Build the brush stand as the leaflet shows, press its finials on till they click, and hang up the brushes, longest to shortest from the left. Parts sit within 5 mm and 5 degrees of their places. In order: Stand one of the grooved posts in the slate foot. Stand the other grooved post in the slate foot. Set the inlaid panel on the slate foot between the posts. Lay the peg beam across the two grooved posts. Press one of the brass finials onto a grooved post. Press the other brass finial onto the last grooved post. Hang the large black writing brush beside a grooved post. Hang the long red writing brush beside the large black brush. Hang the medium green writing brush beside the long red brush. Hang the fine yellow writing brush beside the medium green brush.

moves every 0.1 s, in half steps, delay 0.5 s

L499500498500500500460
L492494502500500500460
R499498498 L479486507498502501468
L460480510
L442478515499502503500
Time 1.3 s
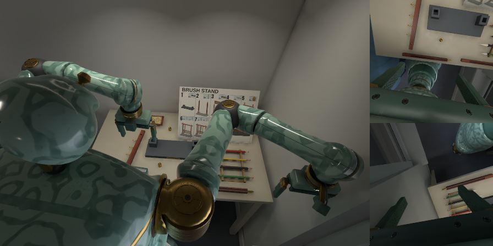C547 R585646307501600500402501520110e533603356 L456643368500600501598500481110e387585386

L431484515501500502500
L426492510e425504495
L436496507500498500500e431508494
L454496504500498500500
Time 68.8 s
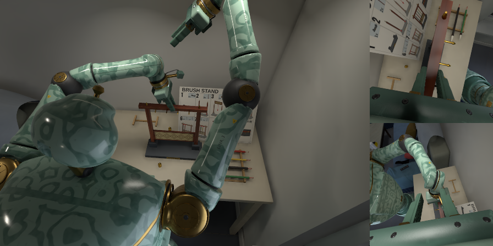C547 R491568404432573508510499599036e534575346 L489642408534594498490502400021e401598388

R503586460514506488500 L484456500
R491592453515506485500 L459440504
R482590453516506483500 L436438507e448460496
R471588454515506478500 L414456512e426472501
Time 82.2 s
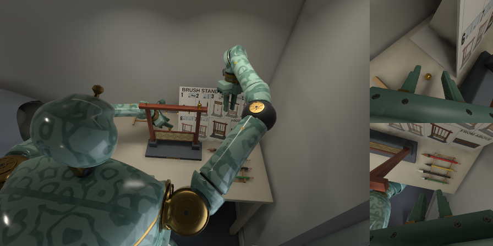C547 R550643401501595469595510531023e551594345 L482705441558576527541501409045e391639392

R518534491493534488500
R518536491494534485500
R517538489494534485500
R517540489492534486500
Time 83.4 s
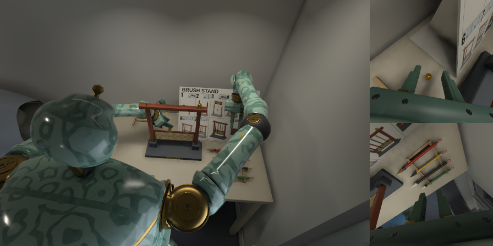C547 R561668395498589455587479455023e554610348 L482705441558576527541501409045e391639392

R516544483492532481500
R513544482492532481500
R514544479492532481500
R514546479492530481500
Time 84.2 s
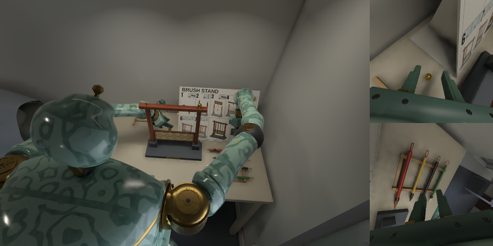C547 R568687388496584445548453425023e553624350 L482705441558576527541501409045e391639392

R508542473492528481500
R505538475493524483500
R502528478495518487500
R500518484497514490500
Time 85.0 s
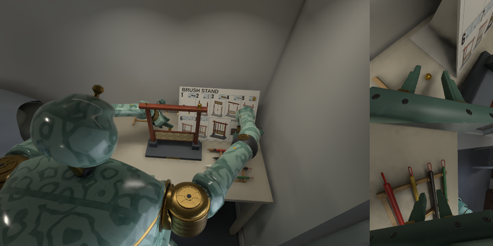C547 R572706378494578438498438422023e552637349 L482705441558576527541501409045e391639392

L498516501
L498536501
L498546501500498500500
L498546501
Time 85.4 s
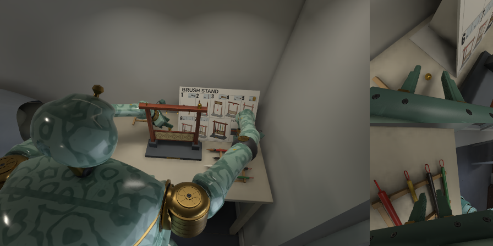C547 R572708377494577437492437423023e552639348 L482705441558576527541501409045e391639392

L499536498
L499522498
L500510500
hold
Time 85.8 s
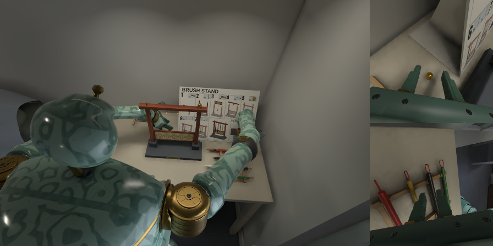C547 R572708377494577437492437423023e552639348 L482710441558577527541501409045e392641391

hold
L499498498500500500460
L499498498500500500460
L500498500500500500460
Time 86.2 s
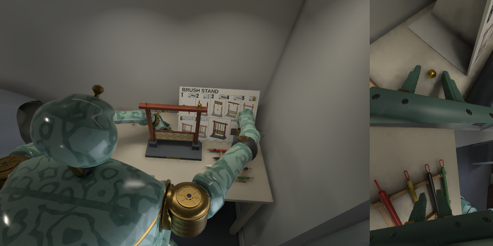C547 R573708377494577437492437423023e552639348 L481717441558577528541501409045e394647389

L500498500500500500483
hold
hold
L499480498
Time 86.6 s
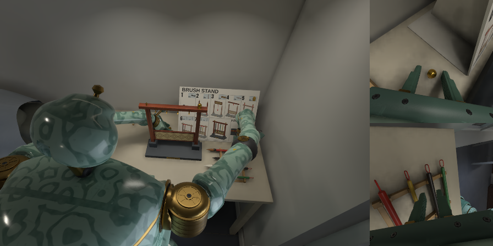C547 R573708377494577437492437423023e552639348 L481717441558577528541501409028e394647389

L499460498500502500500e489468513
L497436499498508496500
L497418499498518492500
L496408497498528488500
L494406497497532486500
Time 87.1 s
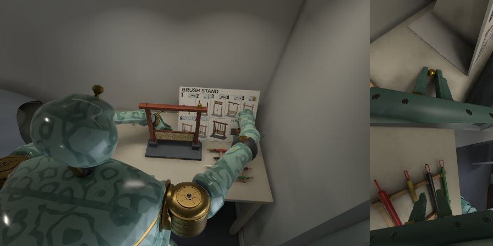C547 R572708377494577437492437423023e552639348 L481717441558577528541501409017e394647389

L489404497497536486500
L484400495500538487500
L480398493501538486500
L474396489502536487500e483470507
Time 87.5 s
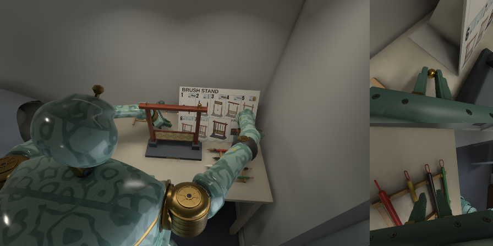C547 R573708377494577437492437423023e552639348 L481705441562575523536500407017e389641391

L467396486502538487500e483464507
L463398481503538489500
L458396477505538493500
L454398470507538496500e490468503
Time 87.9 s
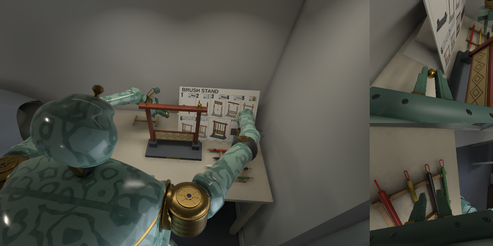C547 R573708377494577437492437423023e552639348 L479684440572569505511496401017e383639392

L456402460506536499500e491474500
L457410450508534502500e488468502
L462414438509532509500e485458501
L468422428508528514500
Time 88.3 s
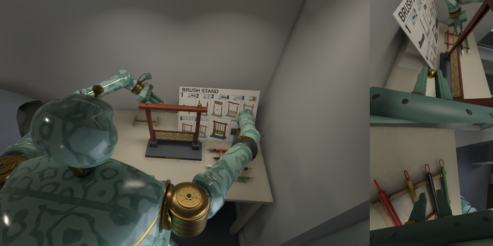C547 R572708377494577437492437423023e552639348 L473663437577563487484499401017e379632394

L483438423508524519500
L497460427505518522500
L504488444502512517500
L506510465501506511500
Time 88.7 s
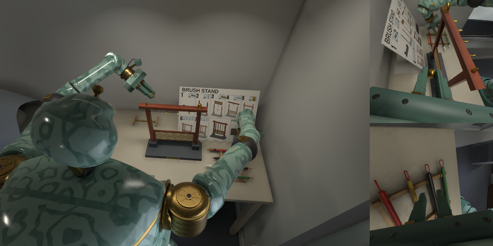C547 R572708377494577437492437423023e552639348 L463642429572564471459505409017e376625394

L504512482500504504500
hold
hold
hold
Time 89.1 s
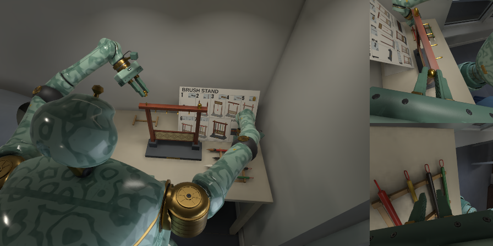C547 R572708376494577437492437423023e552639348 L460629414557574465444503417017e374615394

L498510501
L498518501502500499500
L499516498
L499512498
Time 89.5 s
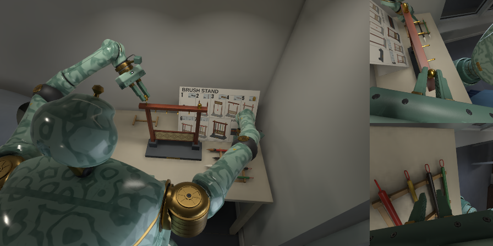C547 R572708377494577437492437423023e552639348 L460631409552577463441501419017e375615394

L499510498
L500512500
L500514500
L499514498
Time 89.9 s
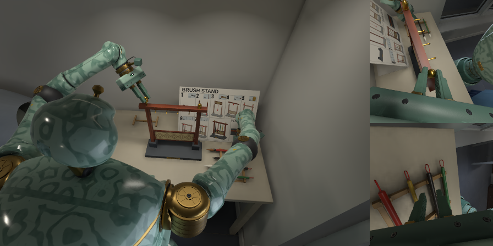C547 R573708377494577437492437423023e552639348 L460633410553577464441502419017e374616394

L499512498
L499512498
L499512498
L500516500
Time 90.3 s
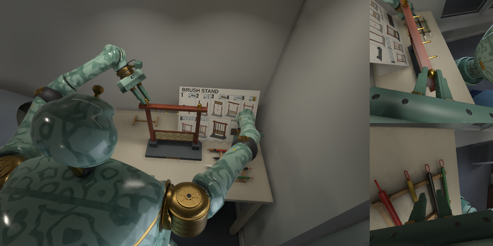C547 R573708377494577437492437423023e552639348 L460636410553577464441502419017e374618394

L498518501501500502500
hold
L500510500
L501502502
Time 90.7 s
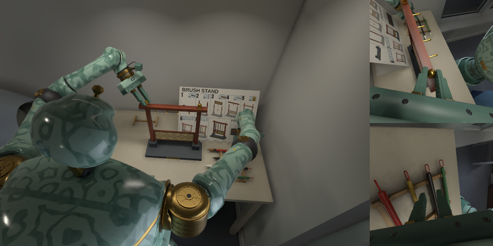C547 R572708376494577437492437423023e552639348 L460638409553576463441502419017e373620394

L502496499
L501492497
R499498498 L499490498
hold
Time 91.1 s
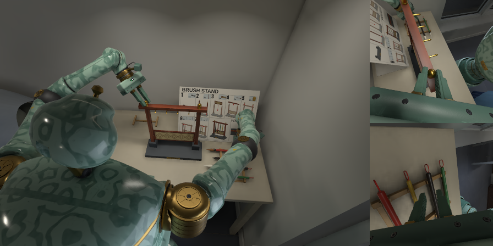C547 R572708376494577437492437423023e552639348 L460638409554576464442503419017e372621394

hold
hold
R496508488502500499500 L499502498
R494520476 L499506498
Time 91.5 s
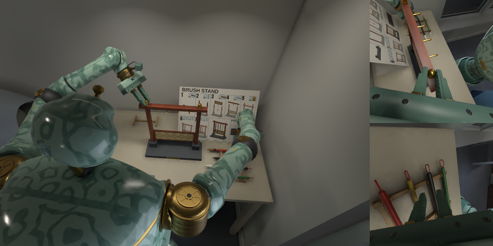C547 R573708377494577437492437423023e552639348 L460638409553577464441502419017e373620394

R495528469
R496530471 L499500498500500500519
R497524477
R499514485 L500496500
R499506494 L500480500
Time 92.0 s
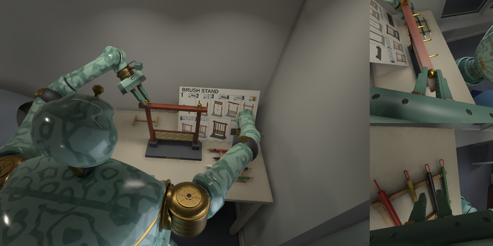C547 R572709376494578437492437423023e554639347 L460638410553577464441502419017e373620394

R501502497500500500477 L499464498
L499448498
L499438498
L501450497
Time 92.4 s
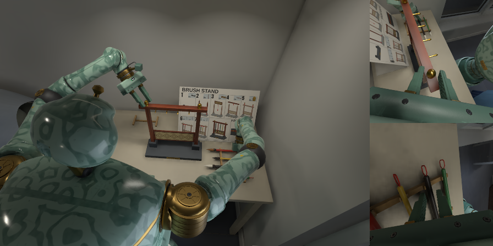C547 R571715370494578437492437423023e558641341 L460638409553577464441502419036e373620394

L501468497
L501484497
hold
hold
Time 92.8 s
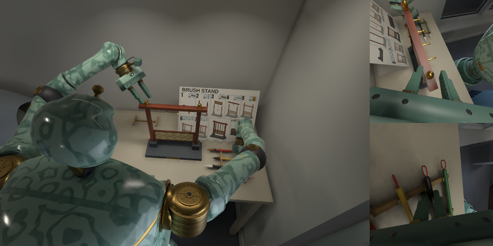C547 R571716369494578437492437423011e558641341 L460631410553577464441502419036e374616394

hold
R499486498
R500470500
R498450501500498500500
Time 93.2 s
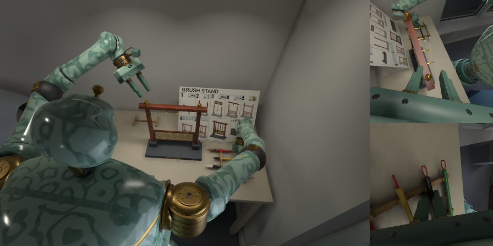C547 R571716369494578437492437423011e558641341 L460624409553577464441502419036e376611394

R494434501497496499500
R494426501
R496430502
R502450499501502502500
R503470494501504502500
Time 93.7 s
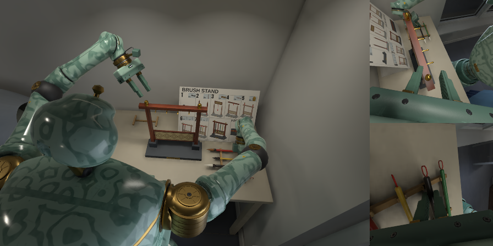C547 R571713369494578438492437423011e560639340 L461624409553577464441502419036e376611394

R505486493
hold
hold
hold
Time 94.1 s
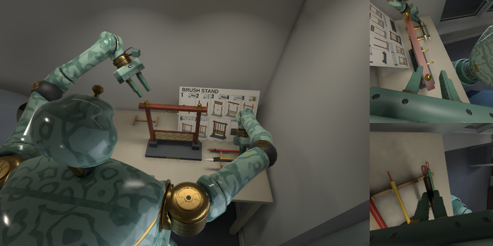C547 R571699370496578437493437423011e563630338 L460624409553577464441502419036e376611394

B499500501
B490501507
B476502518
B464503528
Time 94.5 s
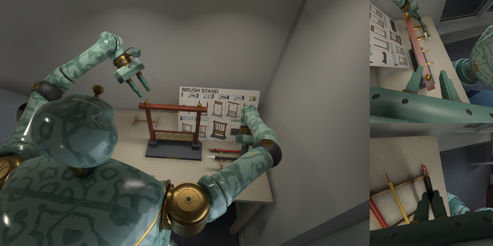C547 R571695369494578437492437423011e565628336 L461624409553577464441502419036e376611394

B461503531
B467503526
B482502514
R502504504 L503504507
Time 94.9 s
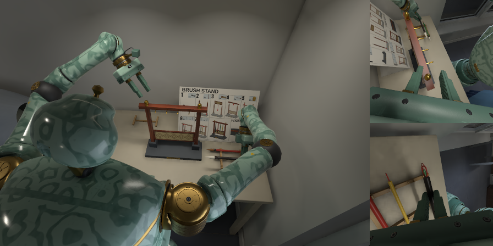C547 R570695369494578437493437423011e564628336 L460624409553577464442502418036e374611391

hold
hold
hold
R493496499504498505500
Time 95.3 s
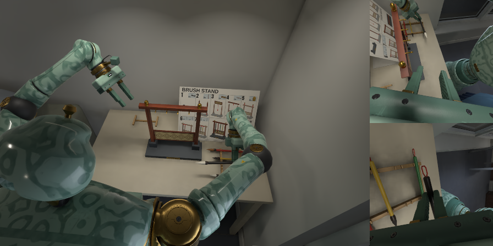C547 R558694364500578437499437422011e555628331 L444623394556577469449502414036e362611372

R484494504509498511500
R476482504516496517500
R471470503525492522500
R468462502527490523500
